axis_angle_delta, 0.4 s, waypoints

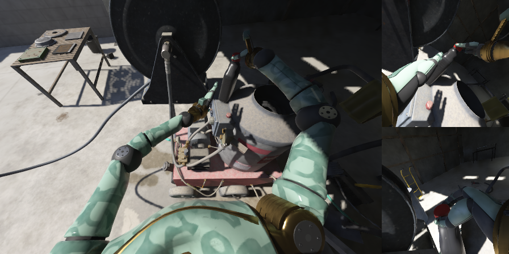R 629 -356 1069, 80 32 -50, 37 -93 0, 32, tips 11 16 104, 15 61 105, 3 62 106. L 477 -260 987, -13 -99 -6, -99 13 8, 25, tips 47 -87 62, 22 -121 81, 3 -129 86. Head -14 54. Camera 132 -24 1340, 56 -14 -82, -25 -97 0

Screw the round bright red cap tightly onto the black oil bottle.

right position: -1.2 1.2 0.3; rotation: 0.07 0.02 1.00 1.0; gripper: 1.8; thumb: 0.6 3.7 -1.5; index: 0.1 -2.5 -0.9; middle: 0.2 -1.6 -0.5
left position: 0.1 0.5 0.0; gripper: 2.5; thumb: 0.1 0.0 0.0; index: 0.0 -0.1 -0.1; middle: 0.0 0.0 0.0
